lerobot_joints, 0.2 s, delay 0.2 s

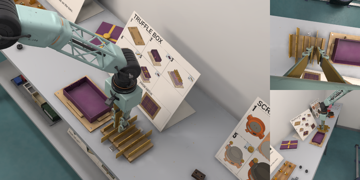R joints 22 56 75 0 49 -22, 903 -363 51, -1 0 -100, 1 100 0, 15. Torso joints 167. Camera 188 -1094 1491, 47 44 -77, 75 -66 8
{"j1.pos": 22.4, "j2.pos": 56.3, "j3.pos": 75.2, "j4.pos": -0.5, "j5.pos": 48.9, "j6.pos": -21.6, "grip.pos": 9, "t1.pos": 166.7}

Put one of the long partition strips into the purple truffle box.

{"j1.pos": 22.4, "j2.pos": 56.7, "j3.pos": 75.4, "j4.pos": -0.5, "j5.pos": 48.0, "j6.pos": -21.6, "grip.pos": 9, "t1.pos": 166.9}
